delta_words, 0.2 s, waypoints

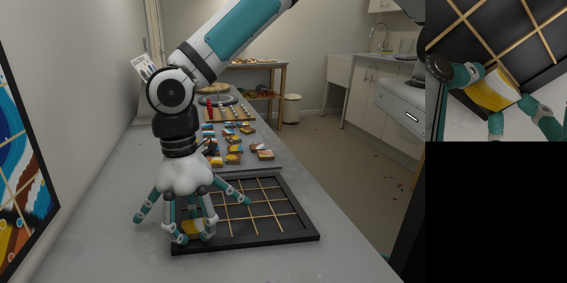R -49 332 357, 9 99 -10, 9 -11 -99, 47, tips 0 -32 147, 109 -36 133, 19 26 147, -19 26 147, -109 -36 133. Camera 364, -2 41 91, 100 4 0

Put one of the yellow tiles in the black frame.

R left 2 down 1 away 2 cw 1 tipleft 1 close 4t500502499i499500500m500498500r500498500l501500500
